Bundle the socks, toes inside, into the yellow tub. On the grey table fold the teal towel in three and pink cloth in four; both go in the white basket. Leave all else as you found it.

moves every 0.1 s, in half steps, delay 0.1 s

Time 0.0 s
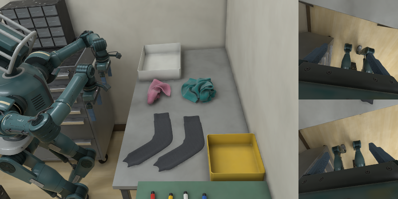C535 R417694509501600501492501400110e390654440 L420698578500600500493500400110e391662645

hold
B504499499
B514496497
B528493494
B541489491
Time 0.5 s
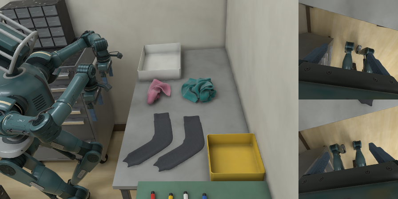C535 R422693507501600500491501400110e394654437 L425698575501600500492500400110e397662643

B552486488
B558484486
B561483486
B560484486
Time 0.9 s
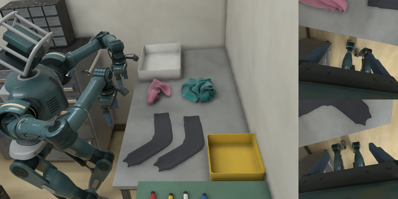C535 R443694494501600501488501401110e413654426 L450698563500600500488500401110e423662632

B555485487
B547487489
B536490492
B522494495
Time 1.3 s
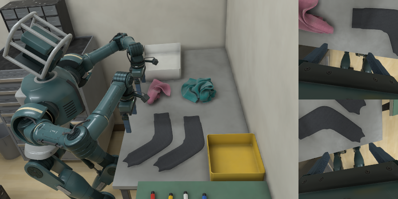C535 R462694483501600501484501401110e429654416 L471699551500600501485501401110e446662621

B509498498
hold
hold
hold
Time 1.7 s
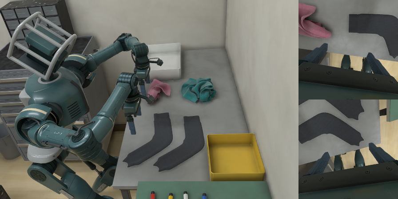C535 R464694482501600501484501401110e431654415 L473698550500600500484500401110e449662620

hold
R501502499500502500460 L503502500500500500460
R504512493500508500460 L516510496500498500460
R512524486500516500460 L534520490500498500460
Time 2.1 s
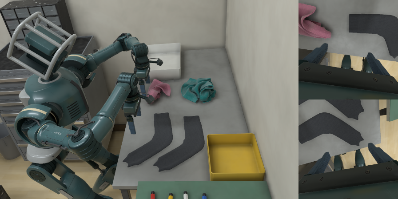C535 R464695481501600500482501402098e431655415 L474699550500600500485500401101e449662619

R521538475500526500460 L558532483500496500460
R528546468500536500460 L576540478500494500460
R534554460500544500460 L593546473500492500460
R538558456499550501500 L604548470500490500467
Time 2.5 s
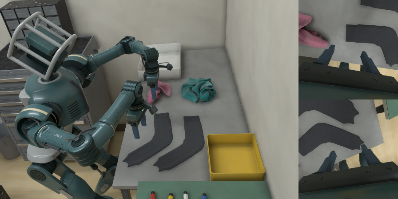C535 R470704475501600500459501409062e430659411 L489707545500600500489500401065e454666612

R540560454499552501500 L611552469500490500500
R540560454500554500500 L611552469499490499500
R538560453500554500500 L611552469499490499500
R537560454500550500500 L607554471499492499500
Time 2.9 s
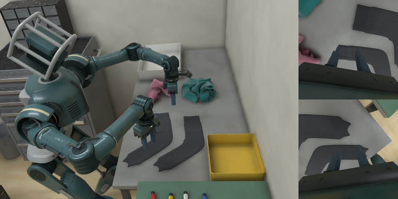C535 R478716466500600500427500431040e428665409 L512717539499600500496500400041e462670596

R529564464500536500500 L586558477500494497500
R522566477499524499500 L561562483501496499500
R513558488 L536556491
R506546495 L520546495
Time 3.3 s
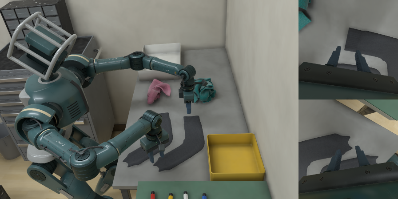C535 R483729460500600500415500447040e428672408 L525729535499600500499500400041e465675580

R503524497 L509526497
R500508500
hold
hold
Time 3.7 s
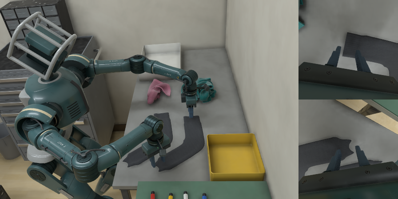C535 R483733460500600500415500447040e428673408 L526733535499600500499500400041e465676579

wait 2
R500514503500502500500 L503514503499498499500
R497528506e504502504 L506528503499496499500
R497534506500502500500e503506503 L506534503
R498526504 L503528500
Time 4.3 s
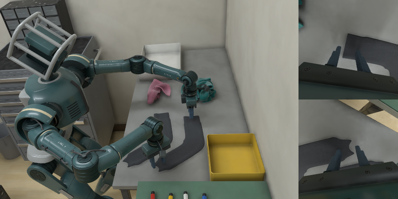C535 R483736461500600500415500447040e429674409 L527736535500600499501499400041e465679579

R499522501 L500522500
R500516500 L500516500
R500512500
hold
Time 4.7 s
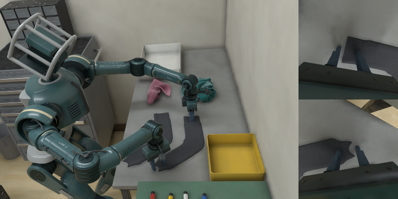C535 R483739461501600500415501448040e429675409 L527740535501600499501499400041e465680578

hold
R500510500500500503461 L499508499501498501460
R503510503 L499508496
R506510503 L500510494
R501508501 L500510497
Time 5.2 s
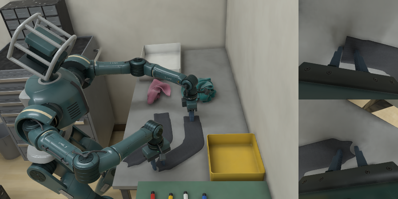C535 R484739461501600501415501448025e429675410 L527740534500600499502499400024e465680578

R501508501 L500510497
R501508501 L500510497503500500500
R504508502 L500510497
R504508502 L499510496
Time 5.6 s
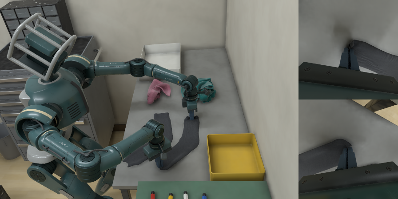C535 R485739462501600500415501448002e430675410 L527740533501600499502499400003e465680577

hold
L500510497
hold
hold
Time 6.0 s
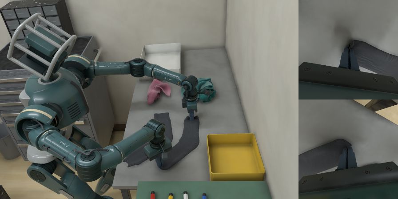C535 R485739462500600500415500448002e430675411 L527739533501600500502500400003e465680576

hold
R496490501 L494492500
R491468503 L490470501e499476520
R487442504 L484440504
R477426505 L473422506
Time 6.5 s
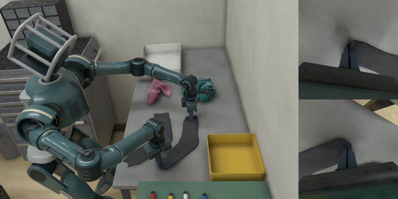C535 R484735462500600500415500448002e429672410 L526736533501600500502500400003e465676579

R455436504500496500500 L447432511500498500500
R435452504499494501500 L422452513500496503500
R422468505500494503500 L406466514500496503500
R421480509500494503500 L406478517
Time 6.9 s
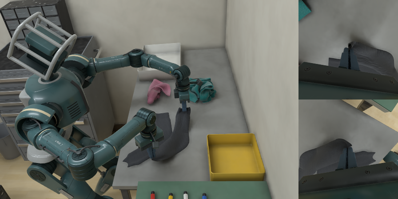C535 R474723463500600500416500446002e424667404 L513723535500600500503500400003e462671594

R423514518 L413512524501498501500
R428546529 L424548530
R434564532 L433566533
R441560531 L441562531
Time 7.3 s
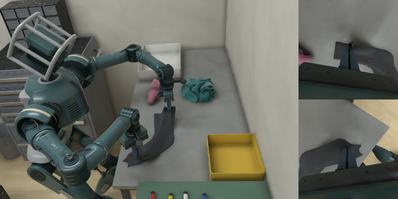C535 R458728467499600500417499444002e422670402 L496728541500600500504500400003e457675608

R454548524 L454550524
R468532519 L467536517
R484516509 L484518509
R494506503 L494506503
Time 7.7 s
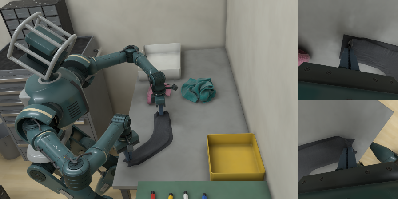C535 R449736472499600500417499444002e422674402 L487737545500600500505500400003e453678613

hold
hold
R500498500500500500540 L500500500500500500540
R500498500500500500540 L501498501500500500540
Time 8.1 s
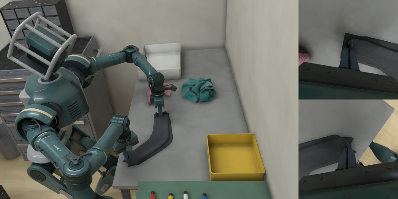C535 R449737472499600500417499444005e422674402 L487737545500600500504500400006e453678613

R500496500499500499540 L501496501500500500540
R501496499500500497540 L501494499499500499540
R503490500503498494532 L503490497493500498500
R504486499507498490500 L504484499486500500500
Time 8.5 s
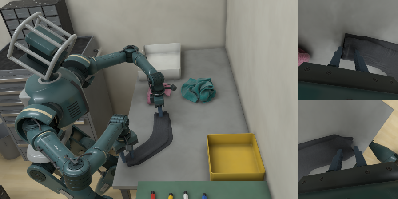C535 R449735472501600500417501444041e421674402 L487736545500600498504498400042e453678614

R504486499509500486500 L506484497480500499500
R503490497509500486500 L506488497479500498500
R503494497
R501498499 L500498500494500500500
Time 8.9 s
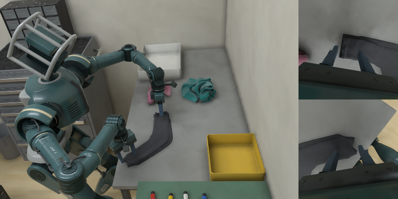C535 R450733471509599506418511444055e417674398 L489733545501599486504486401055e450678619

hold
L500500500
R500502500 L500502500
R500512500 L500512500
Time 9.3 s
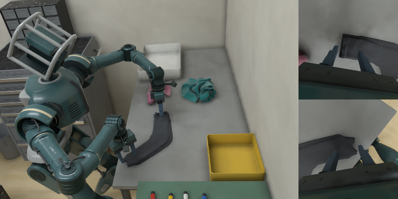C535 R450733471509599506418511444055e417674398 L488733545501599485504485401055e450678619

R500522500 L500524500
R500524500 L500526500501502501500
R500520500 L500522500
R500518500 L500518500
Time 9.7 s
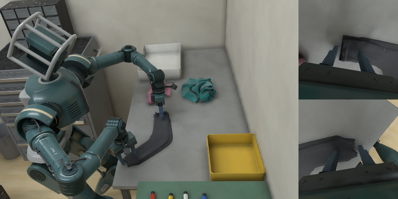C535 R450737472509599506418511444055e417676398 L488738545500599485504485401055e450680618

R500516500 L500514500
L500508500
hold
hold
R501504501500500500460 L500506497500500500460
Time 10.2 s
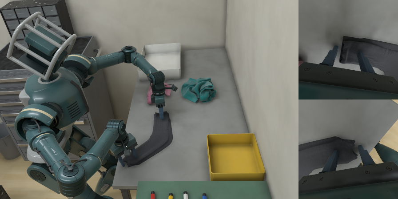C535 R450739472509599506418511444055e418677398 L488739545500599486503486401055e450681618

R506506503500500500460 L500508494500500500460
R508508506501500499460 L500510492499500501460
R510508505501500499490 L500510489497500500460
R508508503501500499490 L500510486497500500461
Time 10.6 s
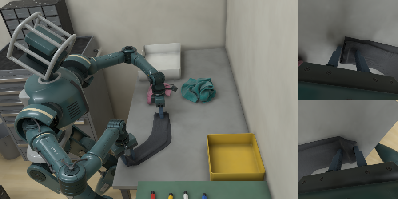C535 R451739473509599506418511443025e418677399 L488740545501599487504487401030e450681617

R504510502500502500490 L500510486
R504510502500502500490 L500510489
R503510500500500503491 L500510494
R504510502500500503491 L499510496
